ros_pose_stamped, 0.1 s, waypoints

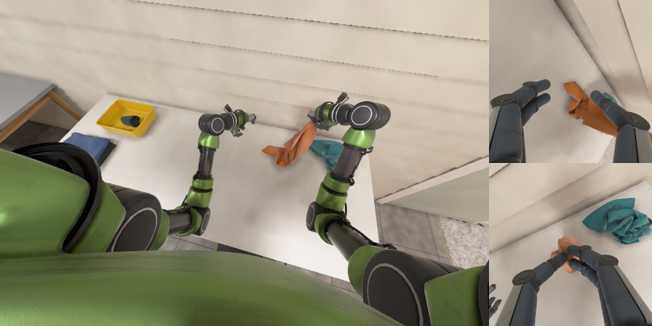R 620 -172 1138, 50 1 -87, -30 -94 -18, 0, tips 0 -13 145, 12 3 146, -12 4 145. L 604 125 1049, 49 -18 -85, 54 -70 46, 60, tips 0 39 145, 12 -38 147, -12 -38 146. Base. Camera 98 15 1645, 47 11 -88, 22 -97 0
right_pose: {position: {x: 0.6196, y: -0.1719, z: 1.1378}, orientation: {x: -0.951, y: 0.169, z: -0.254, w: 0.049}}
right_gripper: {position: 0.0000}
right_thumb: {thumb_x: 0.0000, thumb_y: -0.0127, thumb_z: 0.1454}
right_index: {index_x: 0.0115, index_y: 0.0034, index_z: 0.1465}
right_middle: {middle_x: -0.0115, middle_y: 0.0037, middle_z: 0.1449}
left_pose: {position: {x: 0.6043, y: 0.1253, z: 1.0494}, orientation: {x: 0.899, y: 0.342, z: 0.206, w: 0.178}}
left_gripper: {position: 0.0602}
left_thumb: {thumb_x: 0.0000, thumb_y: 0.0393, thumb_z: 0.1454}
left_index: {index_x: 0.0115, index_y: -0.0381, index_z: 0.1468}
left_middle: {middle_x: -0.0115, middle_y: -0.0379, middle_z: 0.1465}
base: {forward: 0.0000, left: 0.0000, turn_left: 0.000}

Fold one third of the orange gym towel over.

right_pose: {position: {x: 0.6309, y: -0.1574, z: 1.1972}, orientation: {x: -0.935, y: 0.188, z: -0.295, w: 0.067}}
right_thumb: {thumb_x: 0.0000, thumb_y: 0.0047, thumb_z: 0.1374}
right_index: {index_x: 0.0115, index_y: -0.0102, index_z: 0.1396}
right_middle: {middle_x: -0.0115, middle_y: -0.0061, middle_z: 0.1406}
left_pose: {position: {x: 0.5951, y: 0.1290, z: 1.0625}, orientation: {x: 0.899, y: 0.315, z: 0.233, w: 0.197}}
left_gripper: {position: 0.0604}
left_thumb: {thumb_x: 0.0000, thumb_y: 0.0392, thumb_z: 0.1446}
left_index: {index_x: 0.0115, index_y: -0.0384, index_z: 0.1468}
left_middle: {middle_x: -0.0115, middle_y: -0.0385, middle_z: 0.1465}
base: {forward: 0.0001, left: 0.0004, turn_left: 0.000}
